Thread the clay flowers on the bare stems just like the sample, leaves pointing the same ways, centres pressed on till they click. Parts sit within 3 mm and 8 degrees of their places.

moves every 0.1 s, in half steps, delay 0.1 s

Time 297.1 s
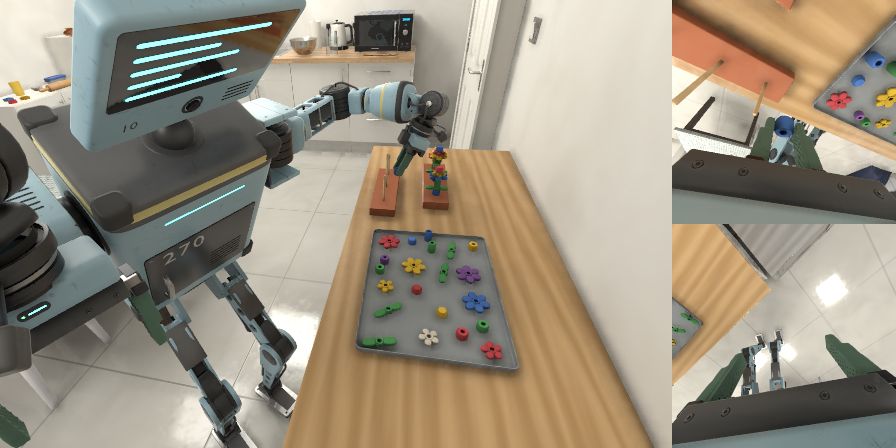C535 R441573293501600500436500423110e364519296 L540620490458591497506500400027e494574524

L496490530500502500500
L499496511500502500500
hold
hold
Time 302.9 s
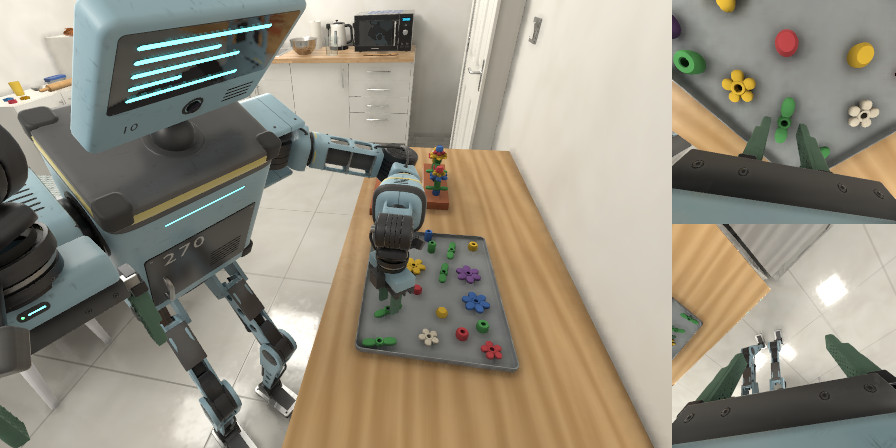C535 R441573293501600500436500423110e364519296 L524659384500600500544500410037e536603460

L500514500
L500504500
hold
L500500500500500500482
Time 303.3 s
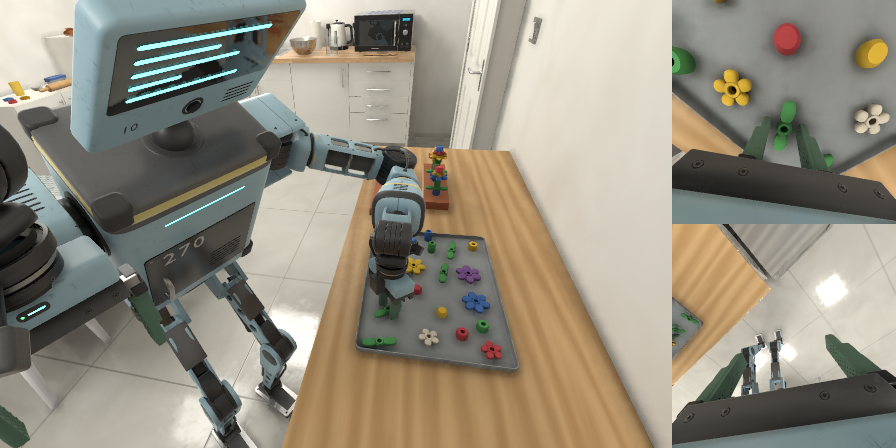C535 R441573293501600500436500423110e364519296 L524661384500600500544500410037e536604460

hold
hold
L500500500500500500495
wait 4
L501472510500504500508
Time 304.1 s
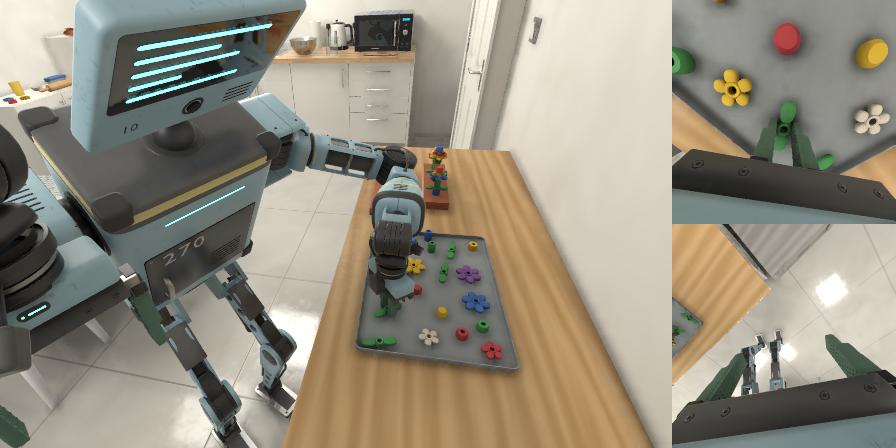C535 R441573293501600500436500423110e364519296 L524661384500600500544500410021e536604460

L503446526500510500500
L505440557500516500500
L505452583500520500500
L507460599500520500500
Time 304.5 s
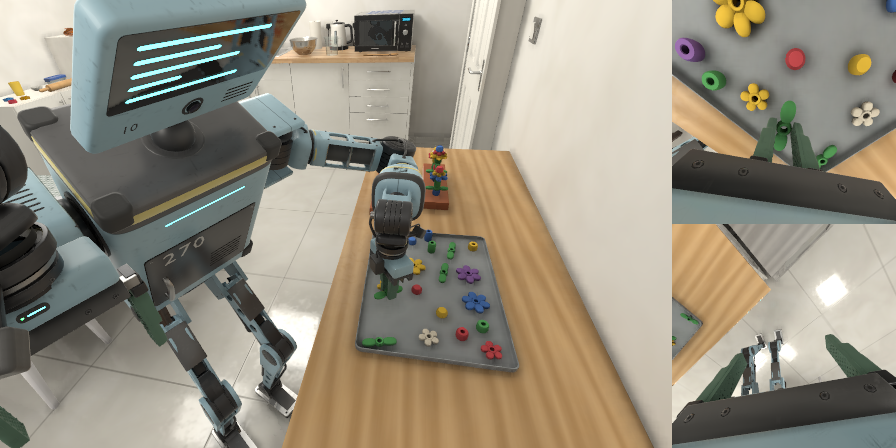C535 R441573293501600500436500423110e364519296 L525648398500600499532499405021e535597472

L508466601501518502500
L508468601502516501500
L509468603502516499500
L506470602500516500500
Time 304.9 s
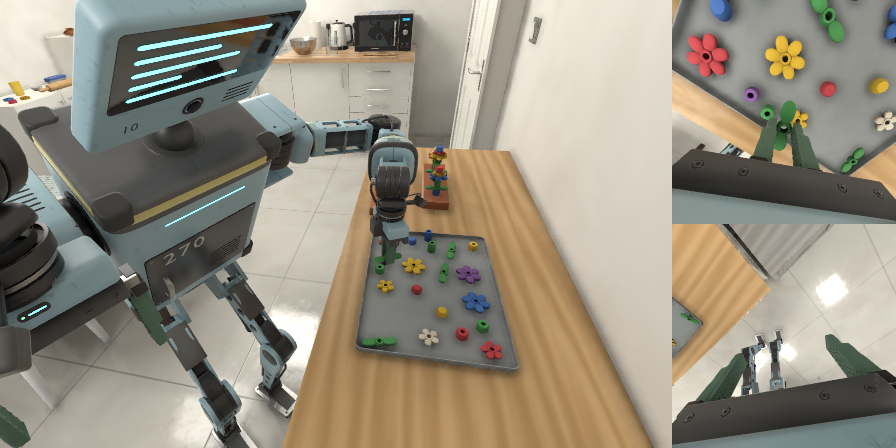C535 R441573293501600500436500423110e364519296 L527642417500600500521500402021e526588494

L506470602500518500500
L509470603500518500500
L509468603500518500500
L508468601502516499500e408458574
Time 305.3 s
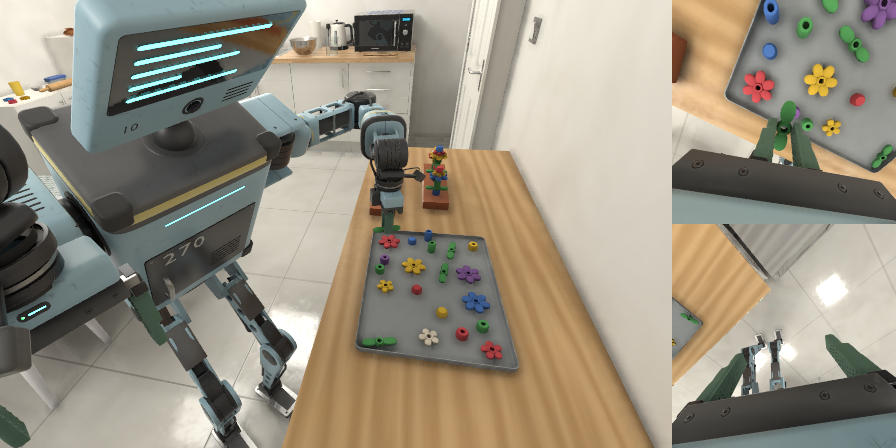C535 R441573293501600500436500423110e364519296 L528635439500600499508499400021e509576514

L506468602502516499500e403462563
L508470601501518502500e404468552
L509470603501518502500
L509468603500518500500
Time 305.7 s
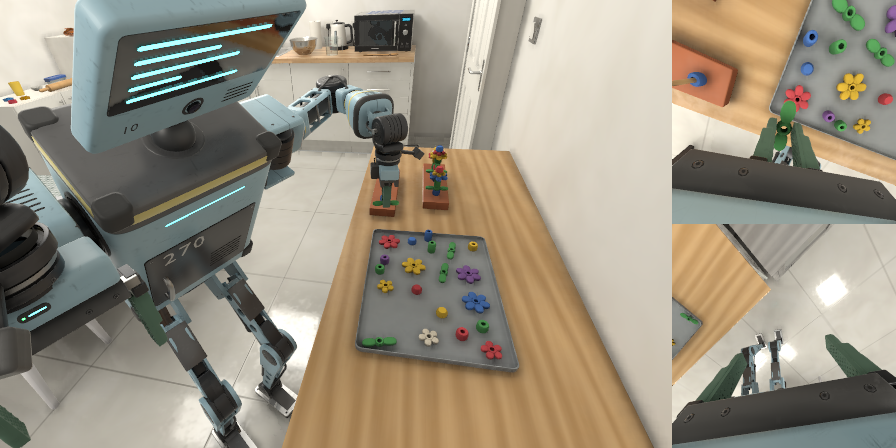C535 R441573293501600500436500423110e364519296 L530628464499600499494499400021e488569526

L508468601502518499500
L508468601502518499500
L509470597502516499500e435494513
L507476581500514500500
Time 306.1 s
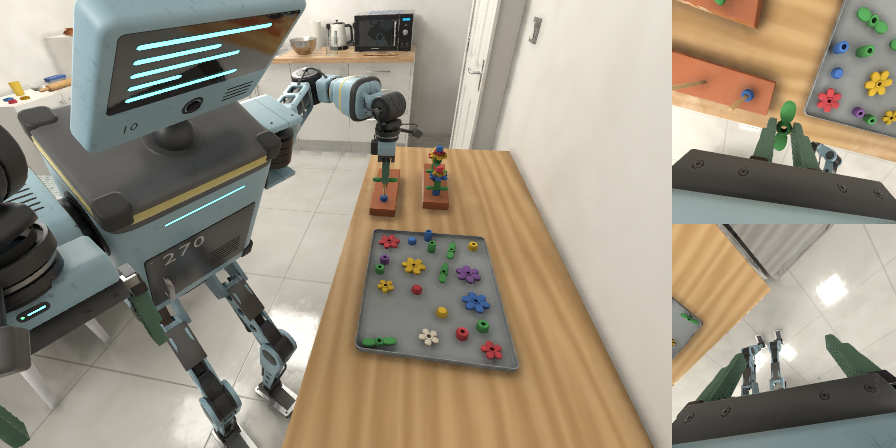C535 R441573293501600500436500423110e364519296 L532622482500600500483500401021e471565530

L505482559500510500500
L502492532502506499500
hold
L500500500
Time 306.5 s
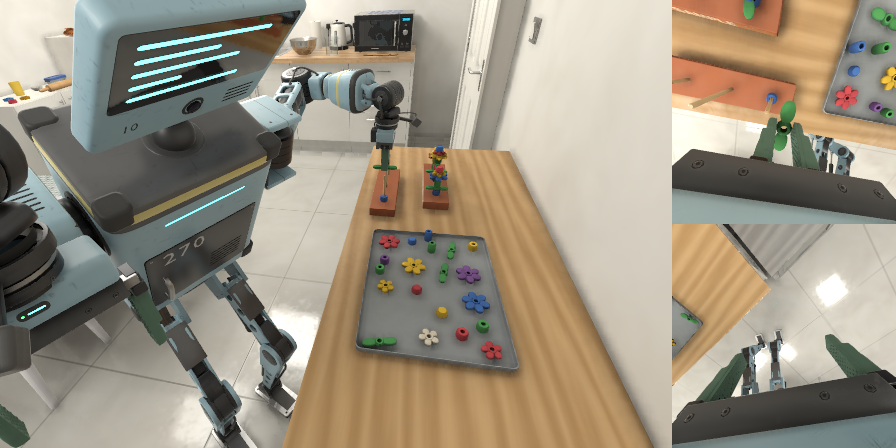C535 R441573293501600500436500423110e364519296 L532620491500600500478500402021e467565531

hold
L501502502
L504512522
L508524539
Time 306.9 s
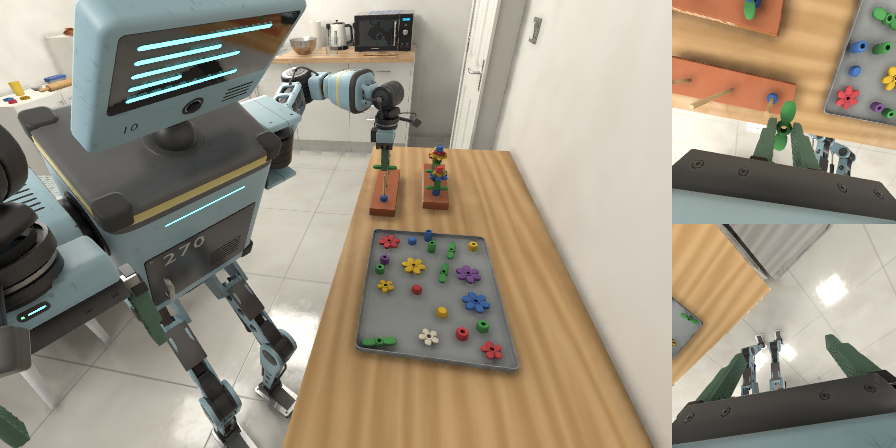C535 R441573293501600500436500423110e364519296 L533621494500600500478500402021e466565531

L507534535
L504538522
L501534510
L501534502e502512501
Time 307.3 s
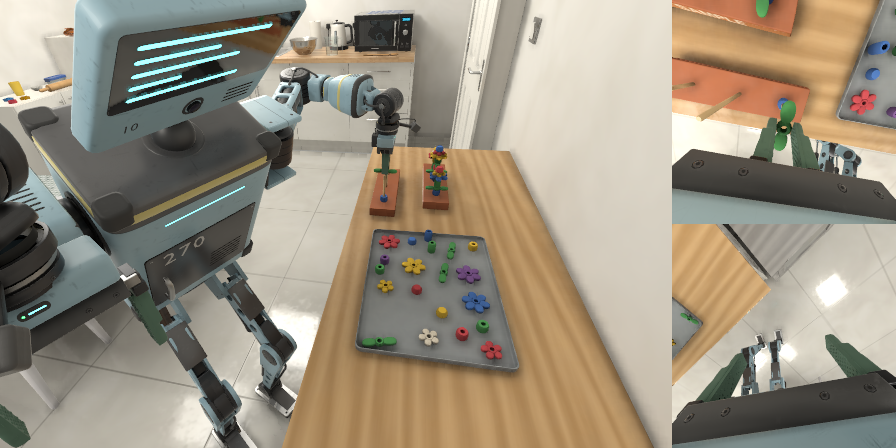C535 R441573293501600500436500423110e364519296 L534628498500600500478500402021e465565531

L499552498e505516503
L500572500
L502582499
L500578500
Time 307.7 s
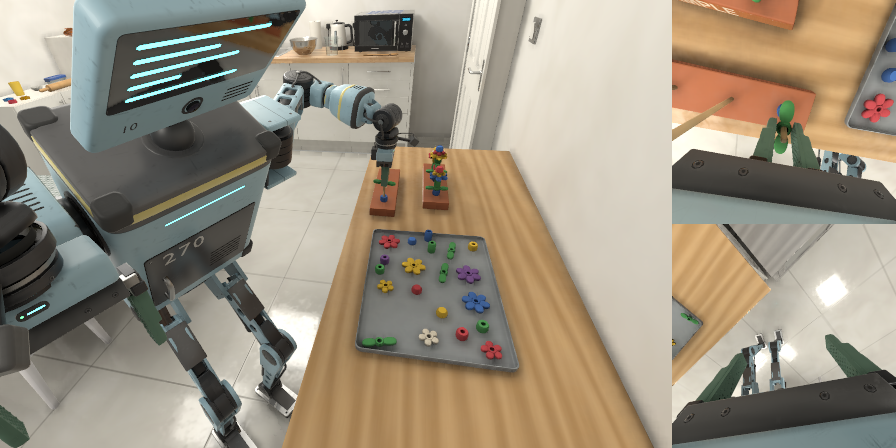C535 R441573293501600500436500423110e364519296 L534642498499600500478500402022e467568531

L500550500
L500522500500500500510e504510501
hold
hold
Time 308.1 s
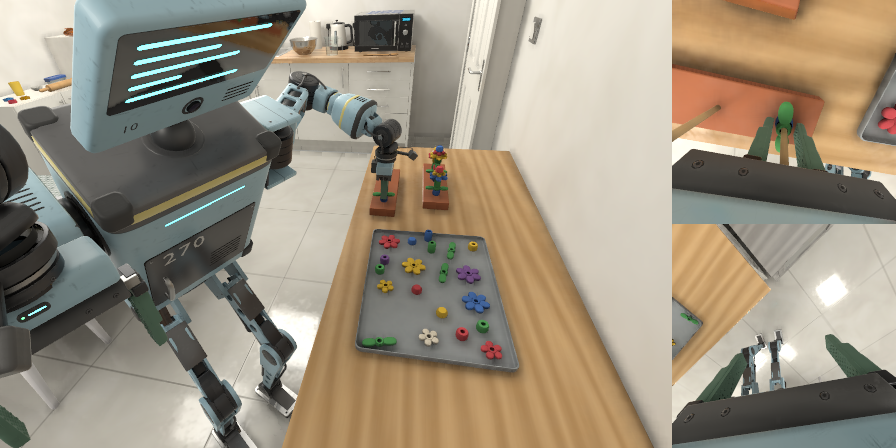C535 R441573293501600500436500423110e364519296 L534649498499600500478500402031e469569531

L500500500
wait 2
L500500500500492500500
L500500500500486500500
L500500500500490500500
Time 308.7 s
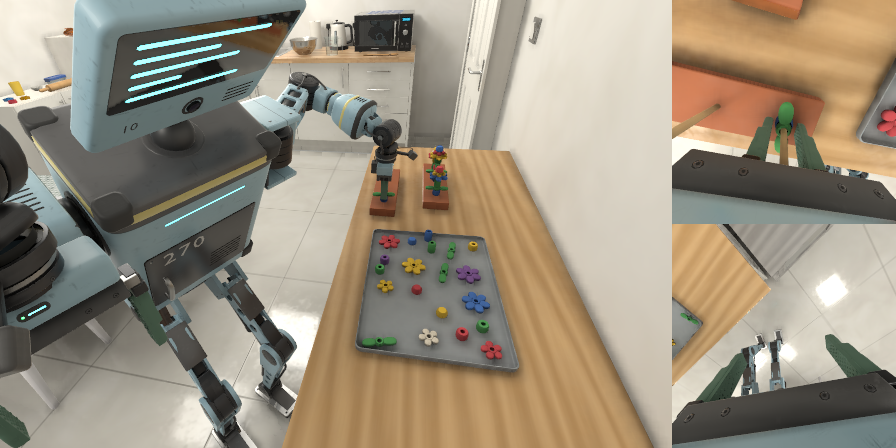C535 R441573293501600500436500423110e364519296 L534649498499600500484500401031e469569531

hold
hold
L500500500500500500487
hold
hold
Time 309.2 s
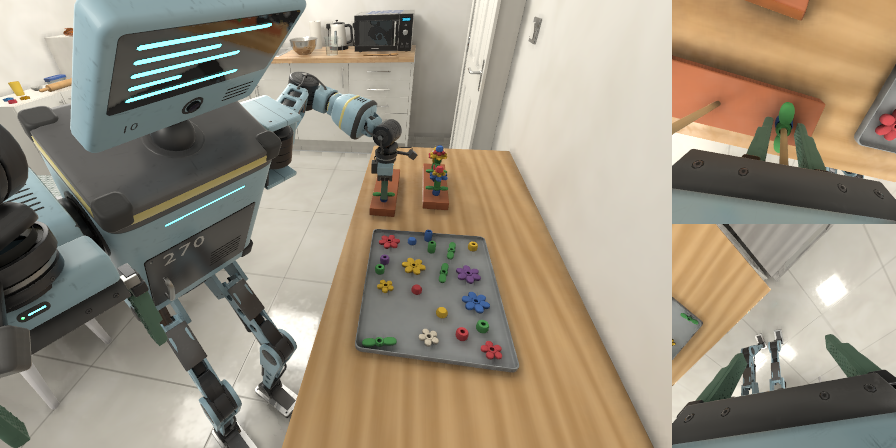C535 R441573293501600500436500423110e364519296 L534649498499600500485500401022e469569531

L500500500500500500495
hold
L500500500500510500500
L500500500500518500500
L500500500500514500500
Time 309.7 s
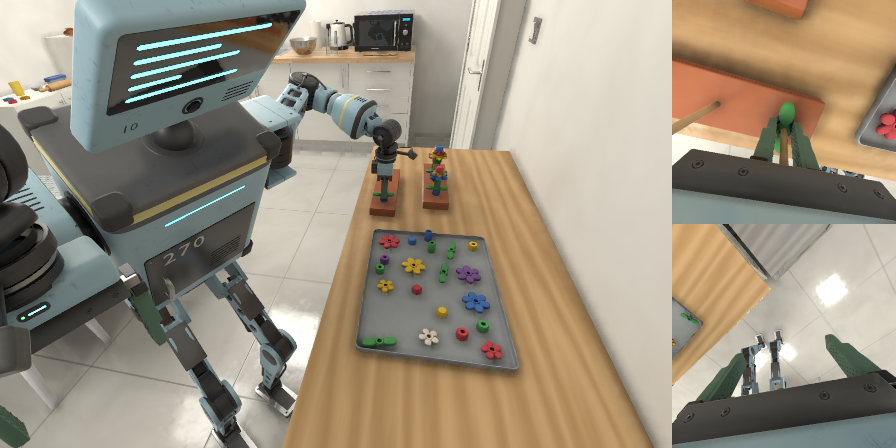C535 R441573293501600500436500423110e364519296 L534649498499600500480500402021e469569531

L500500500500506500510
hold
hold
hold
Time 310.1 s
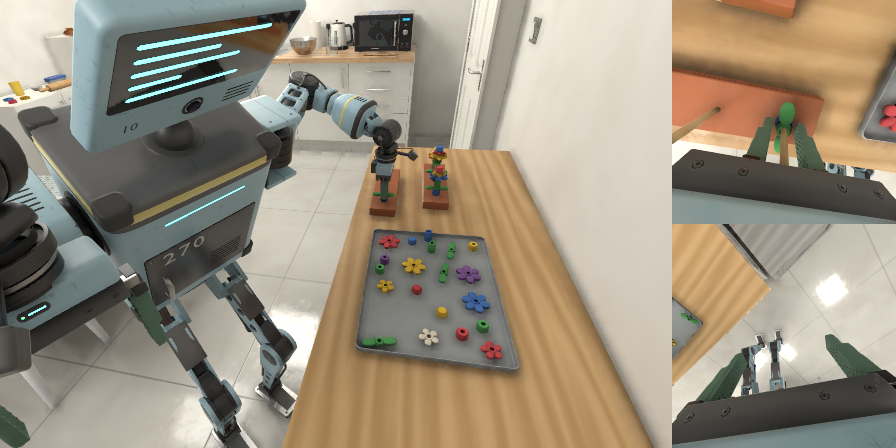C535 R441573293501600500436500423110e364519296 L534649498499600500476500403031e469569531

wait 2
L500468500
L500432500e482492501
L499408498500498500500e478492502
L502404493500494500505e488492501
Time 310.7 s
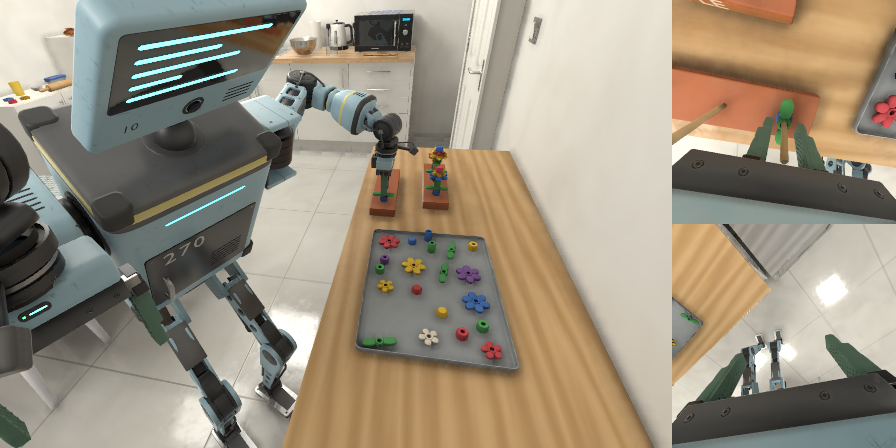C535 R441573293501600500436500423110e364519296 L534640498500600500476500403031e466567531

L516420467500484500500
L531450436498474501500
L540488415499472502500
L544518408500474500500
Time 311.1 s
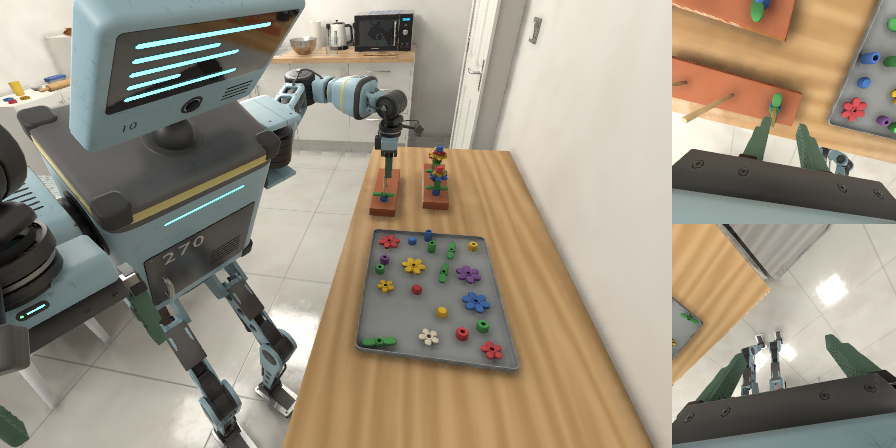C535 R441573293501600500436500423110e364518296 L538625488500600500489500401036e476566530

L544534406500478500500e596524473
L542538406500480500500
L544538408500480500500
L544538408500478500500
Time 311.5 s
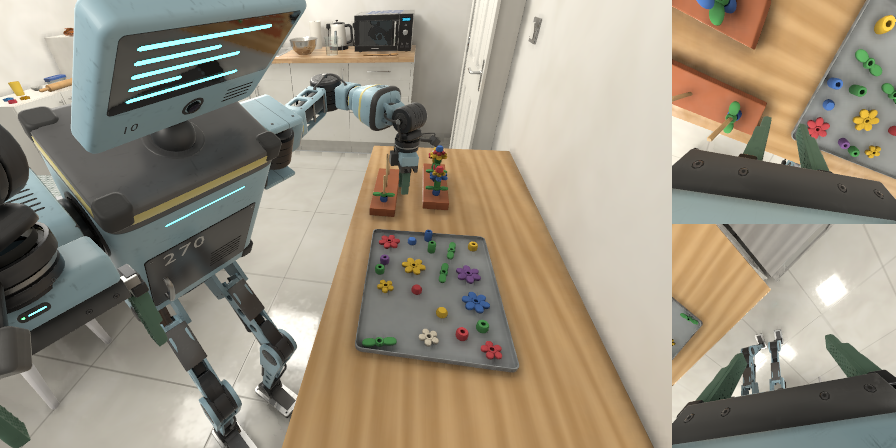C535 R441573293501600500436500423110e364519296 L548633466499600500507500400036e496571522

L542538408500478500500
L542538406499480498500
L541542411499480498500
L538546418500478500500
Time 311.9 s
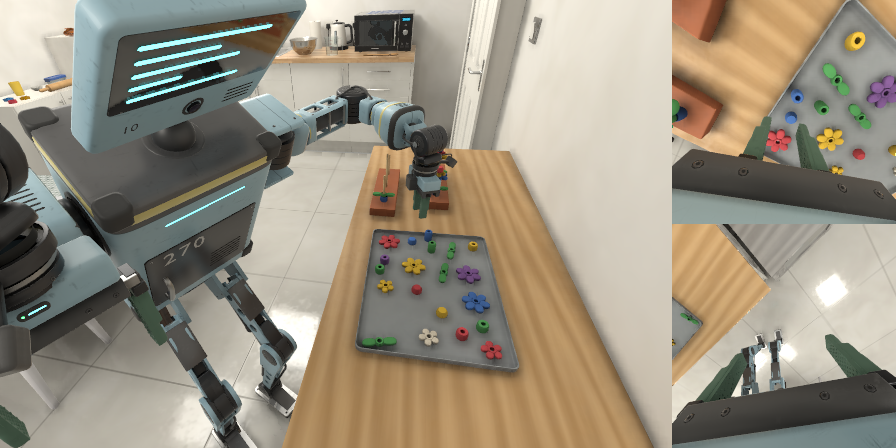C535 R441573293501600500436500423110e364519296 L556640449500600500521501402036e514580510

L529546439500482500500
L517540462498488499500
L506524484498492499500
L501508498
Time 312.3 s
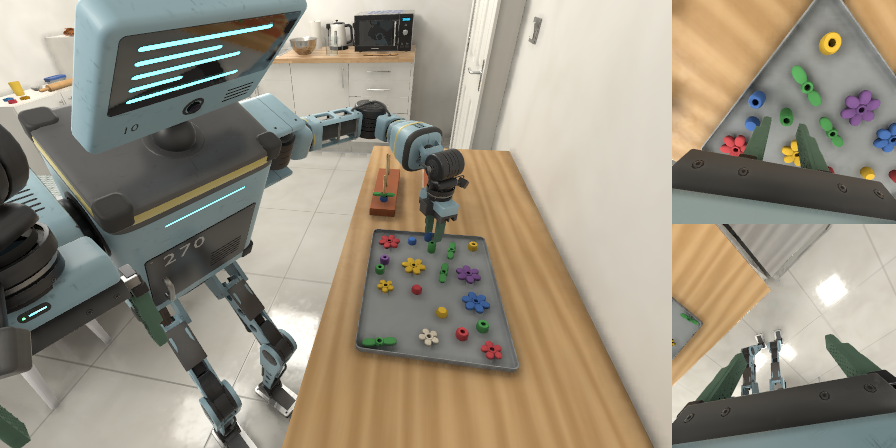C535 R441573293501600500436500423110e364519296 L561650437499600500533500406036e521585502

hold
hold
L500522500
L500540500
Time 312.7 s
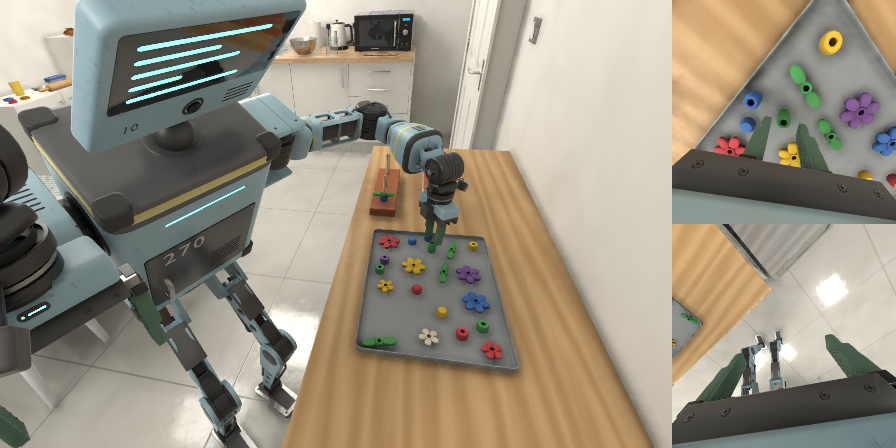C535 R441573293501600500436500423110e364519296 L561652437500600500533500406036e521585502

L500540500
L500528500
hold
L499504502
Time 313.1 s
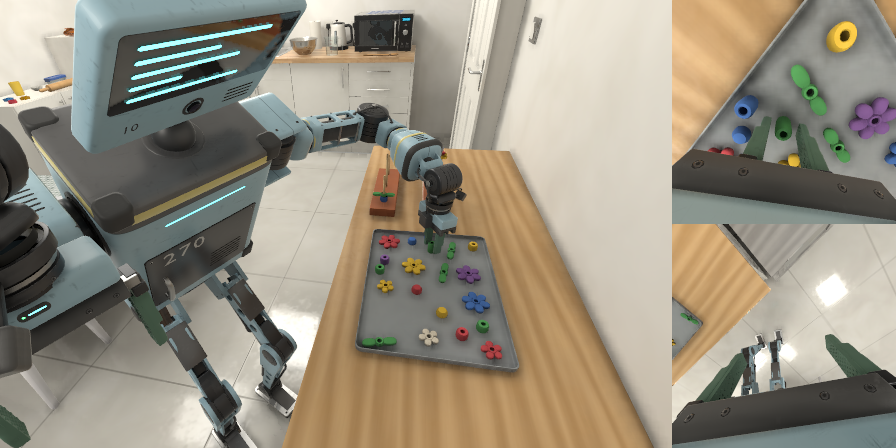C535 R441573293501600500436500423110e364519296 L561658437500600500533500406036e522587501

hold
L500500500500500500483
hold
hold
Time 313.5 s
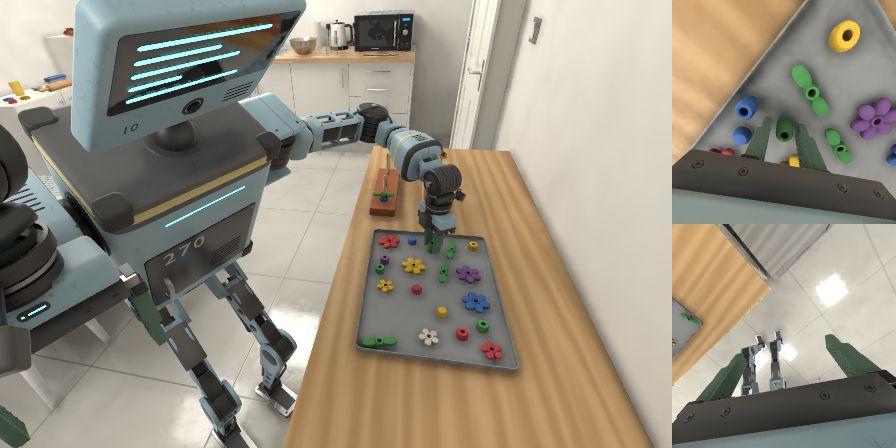C535 R441573293501600500436500423110e364519296 L561658437500600500533500406021e521587501

hold
hold
L500500500500500500497
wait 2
L499468502500494500500
L496438509500486500500
L485422531500476500500
